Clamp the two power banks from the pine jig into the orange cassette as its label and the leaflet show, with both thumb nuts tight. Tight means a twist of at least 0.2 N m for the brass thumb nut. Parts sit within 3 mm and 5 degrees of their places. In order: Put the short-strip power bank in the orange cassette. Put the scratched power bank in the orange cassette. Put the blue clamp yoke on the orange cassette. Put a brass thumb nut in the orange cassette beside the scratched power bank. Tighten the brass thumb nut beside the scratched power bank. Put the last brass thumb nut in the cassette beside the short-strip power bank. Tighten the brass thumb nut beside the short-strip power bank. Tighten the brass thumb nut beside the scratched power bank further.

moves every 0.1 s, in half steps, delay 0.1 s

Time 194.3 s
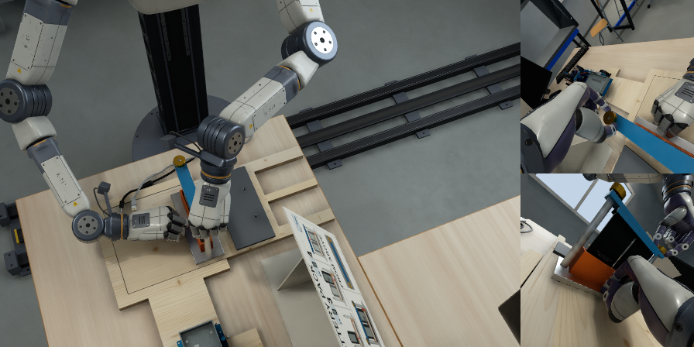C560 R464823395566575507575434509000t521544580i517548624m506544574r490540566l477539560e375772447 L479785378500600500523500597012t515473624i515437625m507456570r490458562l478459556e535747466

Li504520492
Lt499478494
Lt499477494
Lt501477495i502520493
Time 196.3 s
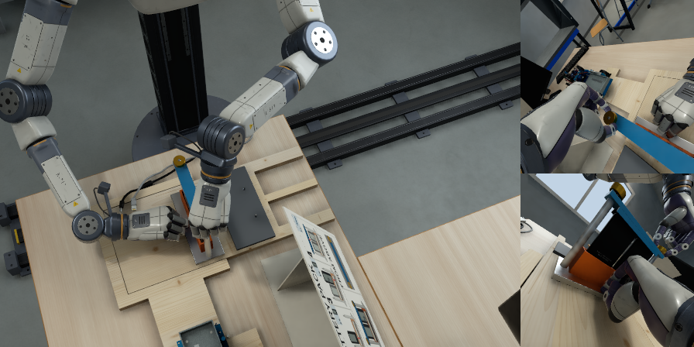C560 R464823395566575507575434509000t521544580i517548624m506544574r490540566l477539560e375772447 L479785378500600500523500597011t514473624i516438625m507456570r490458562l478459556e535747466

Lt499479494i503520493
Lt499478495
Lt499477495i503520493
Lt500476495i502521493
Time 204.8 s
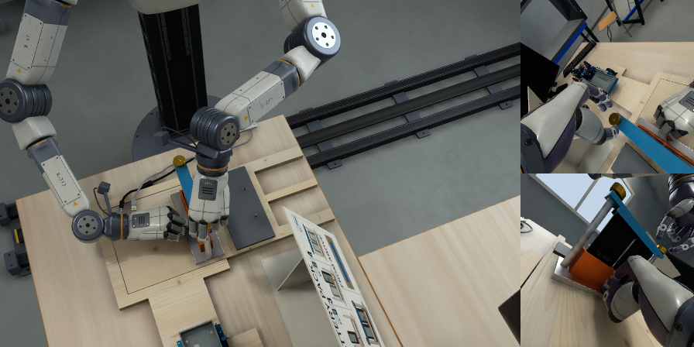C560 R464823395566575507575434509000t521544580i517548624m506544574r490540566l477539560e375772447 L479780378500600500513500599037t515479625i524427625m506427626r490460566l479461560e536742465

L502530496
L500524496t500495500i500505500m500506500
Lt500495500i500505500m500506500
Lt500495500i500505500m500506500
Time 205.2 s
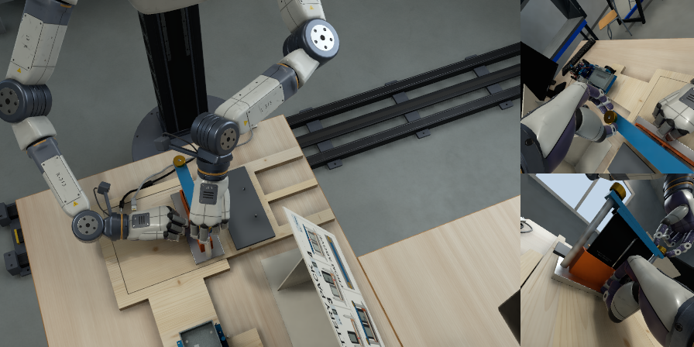C560 R464823395566575507575434509000t521544580i517548624m506544574r490540566l477539560e375772447 L479784378500600500512500599025t515473625i524433625m506434626r490460566l479461560e535744465

Lt500500499i500505500m500501500
Lt500498499i500501500m500503499
Lt501485496i499506498m499508496r500500499l500500499
Lt502474491i498511496m499513494r500500497l500500497
Lt503467487i498515495m499516493
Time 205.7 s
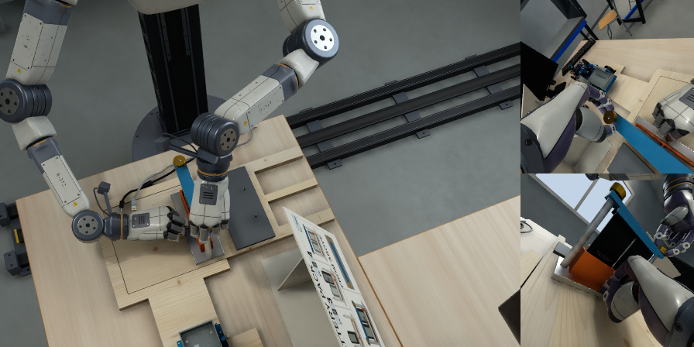C560 R464823395566575507575434509000t521544580i517548624m506544574r490540566l477539560e375772447 L479785378500600500512500599020t515472624i524437625m506436626r490460566l479461559e535744466

Li498514495r500500497l501500497
Lt502477492i499509497m500513495r500500497l501499498
Lt501478493m500512495l501499498
Lr500500497l500500498
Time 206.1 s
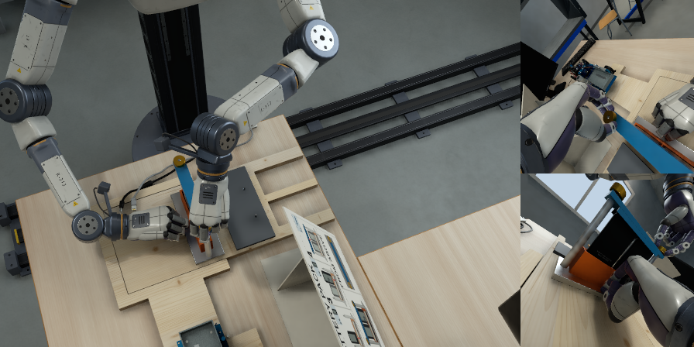C560 R464823395566575507575434509000t521544580i517548624m506544574r490540566l477539560e375772447 L479785378500600500512500599018t516470624i524438625m506436626r490460562l479460555e535744466

Ll500500498
L502504496500504500500r500499497l500500498
L502502496500518500500
L502502496500532500500r500499498l500499498
L501502494500538500500
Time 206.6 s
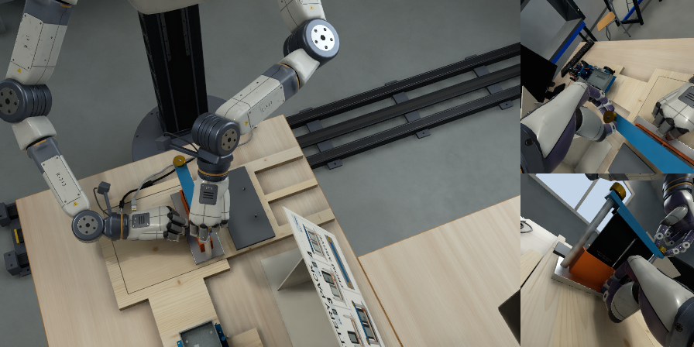C560 R464823395566575507575434509000t521544580i517548624m506544574r490540566l477539560e375772447 L479785378500600500517500599019t516470624i524438625m506436626r490459558l479460553e536744466

L499502494500540500500t500478492r499499498
L498502496500540500500
L498502496500538500500t497474490i498511496m500511495r500499499l500499499
L498502496500536502500t497472489i497513496m500513495r500498499
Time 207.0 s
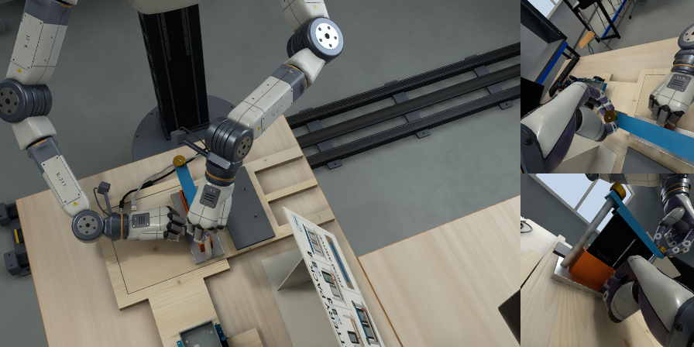C560 R464823395566575507575434509000t521544580i517548624m506544574r490540566l477539560e375772447 L479785378501600500542500591018t519470624i524437625m506438625r490458556l478459551e538744466

L498502496500534502500t496470488i497515495m500513494
L498502496500534500500
L498502498500530500500t494470488
L498502498502522500500
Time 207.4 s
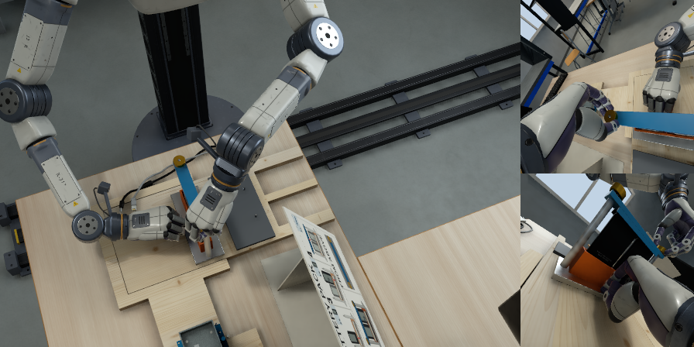C560 R464823395566575507575434509000t521544580i517548624m506544574r490540566l477539560e375772447 L480785378500600500562500579017t521470624i523436625m506439625r490457555l478458551e537743466

L498502498502516500500
L496502498502512500500t492471487
R498524502 L496502498500510500500
L498502498500510500500t491471487
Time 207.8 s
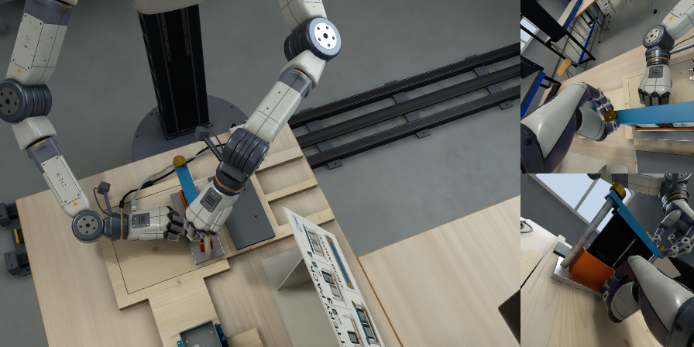C560 R464823395566575507575434509000t521544580i517548624m506544574r490540566l477539560e375772447 L480785378500600500571500571017t521469624i523436625m506439625r490457555l478458551e536742465

L500502496500500500500
Lt490471487i499516494
hold
hold
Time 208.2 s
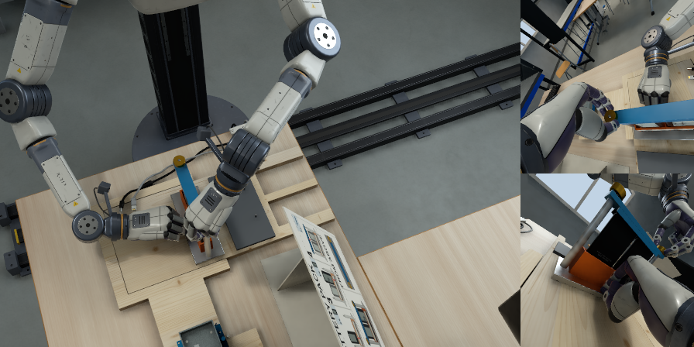C560 R464823395565575507575434509000t521544580i517547624m506544574r490540566l477539560e375772447 L480785378500600500571500570017t520470624i523436625m506439625r490457555l478458551e536742465

Lt489470488m500512495
Lt491474490i498512496m500510496
Lt496489497i499505499m500504499
Lt502500500i500499500m500499500
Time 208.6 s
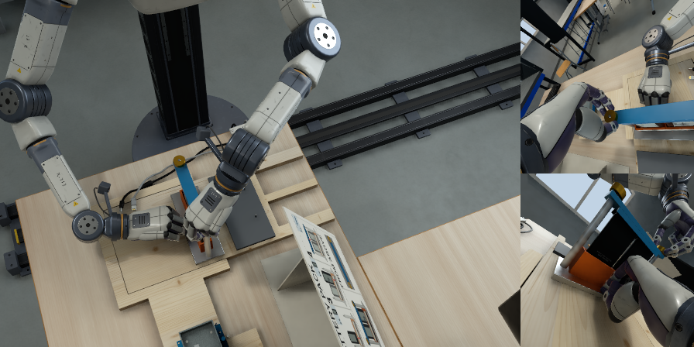C560 R464823395565575507575434509000t521544580i517547624m506544574r490540566l477539560e375772447 L480785378500600500571500570018t517470624i525437625m506439625r490457555l478458551e536742465

Lt502502500i500497500m500497500
Lt501504500i500496500m500495500
Lt498505500i500494500m500493500r500502504l500501503
Lt497504500i499497500m500494500
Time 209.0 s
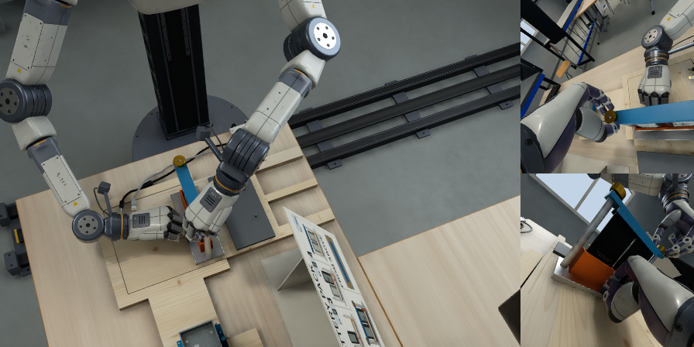C560 R464823395566575507575434509000t521544580i517547624m506544574r490540566l477539560e375772447 L479784378500600500571500570024t520473625i525434625m506435625r490457555l478458551e536742465

Lt496502500r500502507l501502506
Lt497502500i499498500m500497500r500500504l500501503
L502488496t498502500i500497500m500497500r500500504l501502503
L500468498r500500502l501501503
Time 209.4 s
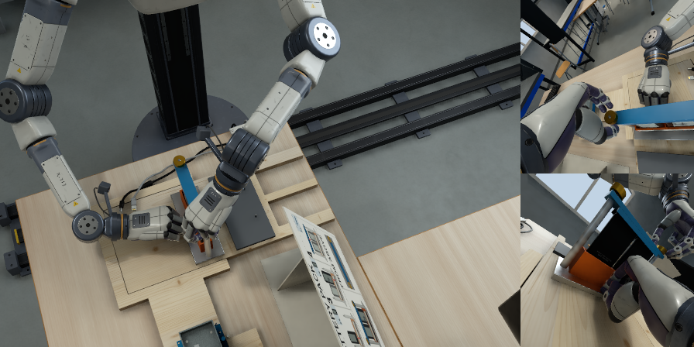C560 R464823395566575507575434509000t521544580i517547624m506544574r490540566l477539560e375772447 L479784378500600500572500570033t516477625i524430625m506429625r490459562l478460556e536742465

L492458517500490500500r500500502
L481464543502476500500r500500502
L470480572502464500500l500500501
L463492591502456500500r500501501
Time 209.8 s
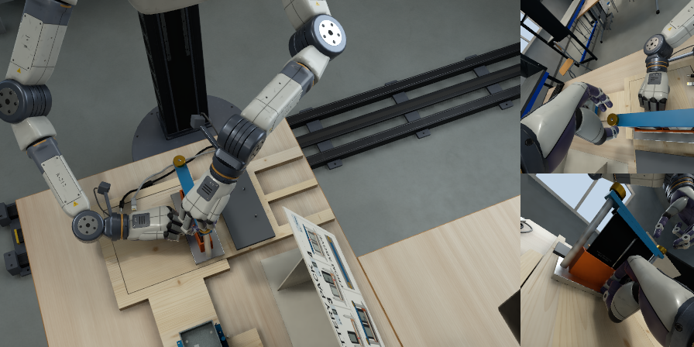C560 R464823395566575507575434509000t521544580i517547624m506544574r490540566l477539560e375772447 L478777382500600500566500575037t515479625i524427625m506427625r490459565l479461559e540741466

L458502602502450500500
L456502604502448502500
L456502602502448500500
L459504598502450500500e480524502
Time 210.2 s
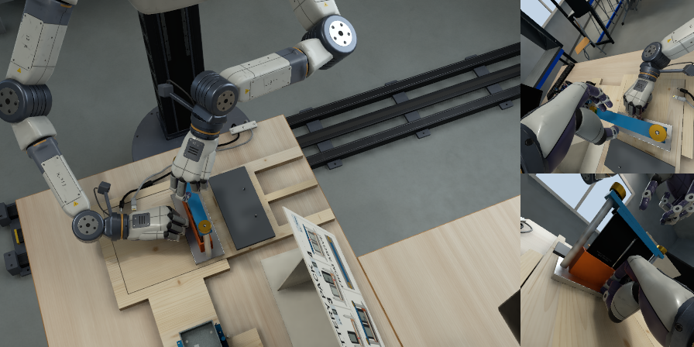C560 R464823395566575507575434509000t521544580i517547624m506544574r490540566l477539560e375772447 L470776402500600500539500592037t515479625i524427625m506427625r490460566l479461559e546747471

L469512572502462500500
L481522541502480500500
L492522515504492500500
hold
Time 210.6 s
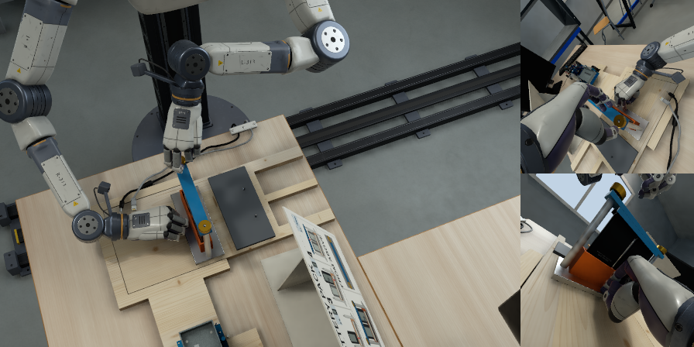C560 R464823395566575507575434509000t521544580i517547624m506544574r490540566l477539560e375772447 L464777417500600499514501599037t515479625i524427625m506427625r490460566l479461559e543752472

hold
hold
hold
L500502496500500500500
L500506496
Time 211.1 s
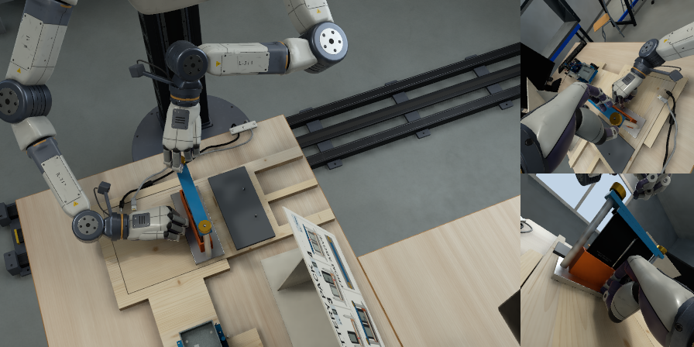C560 R464823395566575507575434509000t521544580i517547624m506544574r490540566l477539560e375772447 L463779418500600501513499599037t515479625i524427625m506427625r490460566l479461559e542753472

L500516496
L499526494t500494500i500505500m500505500
L501532494500498498500
L500528496t500494500i500505500m500505500
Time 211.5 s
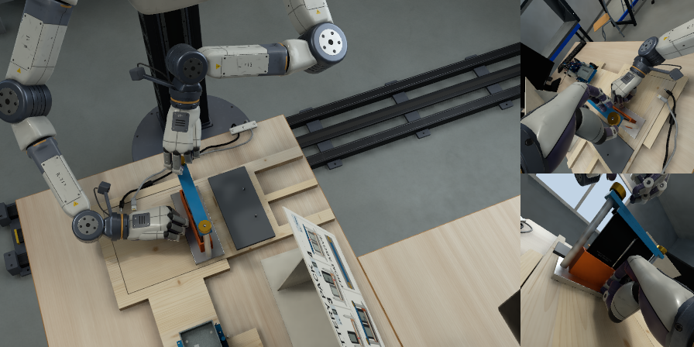C560 R464823395566575507575434509000t521544580i517547624m506544574r490540566l477539560e375772447 L463782418500600500513500599032t515476625i524430625m506429626r490460566l479461559e542754473

L500518496t500495500i500505500m500505500
Lt500500499i500505500m500505500
Li500505500m500505500
Li500505500m500506500
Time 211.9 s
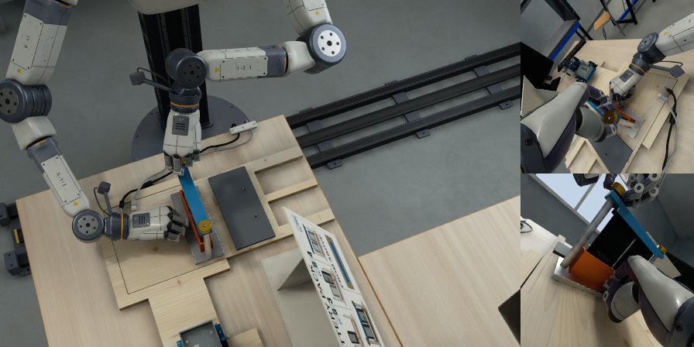C560 R464823395565575507575434509000t521544580i517547624m506544574r490540566l477539560e375772447 L463784418500600500512500599023t515474625i524436626m506435626r490460566l479461559e542755473

Lt500495499i500502499m500502499
Lt502482496i499506498m500506497r500500498l500499498
Lt503471491i498511496m500511494r500500497l501500497
Lt503468488i497514495m500513493l501500497
Li497515494m499515493r500500497l501499497
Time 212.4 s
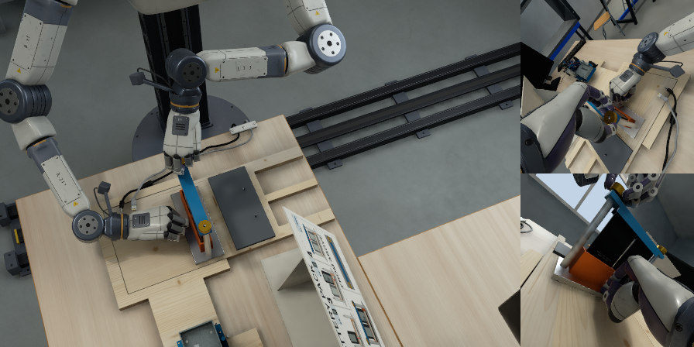C560 R464823395566575507575434509000t521544580i517547624m506544574r490540566l477539560e375772447 L463784418501600500512500599020t515472624i524437625m506437625r490460564l479461558e542755473

Lr500500497l501500498
Ll500500498
L502502496i498515495r500500497l500500498
L502502496500502500500
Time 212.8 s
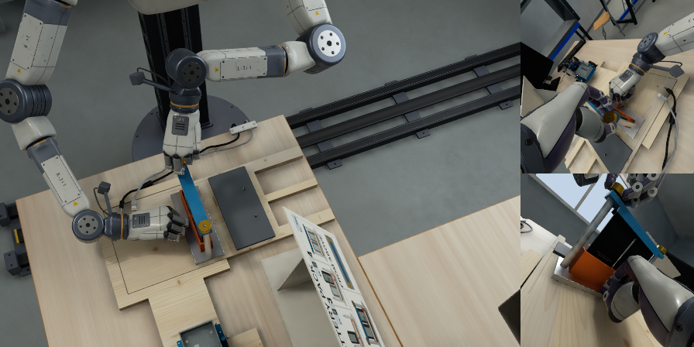C560 R464823395566575507575434509000t521544580i517547624m506544574r490540566l477539560e375772447 L463784418500600500512500599018t515471624i524438625m505438625r490460560l479461554e542755473

L502502496500512500500
L502502496500528500500t502474491i497513496m501512495r500499498l500499498
L501500494500538500500m501513495
L499500494500540502500t502472489i497515494m501513494
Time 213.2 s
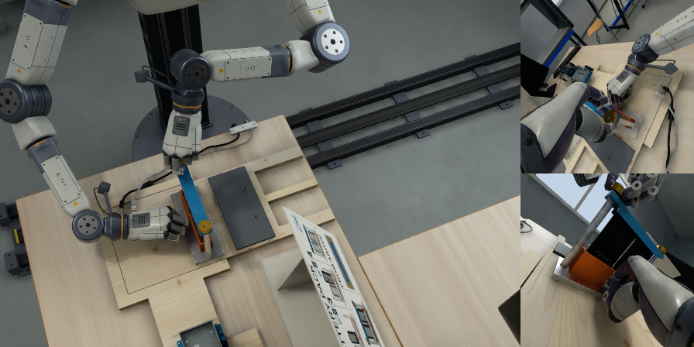C560 R464823395566575507575434509000t521544580i517547624m506544574r490540566l477539560e375772447 L463784418501600500524500597018t516471624i524437625m505438625r490460558l479460552e543755474

L500502496500538502500t501470488m500514494r499499499l500499499
Ri502485493 L500502496500538500500i498516494
L498502496500536500500m499512494r500499499e520482502
L498502496500536500500t497470488r500498499
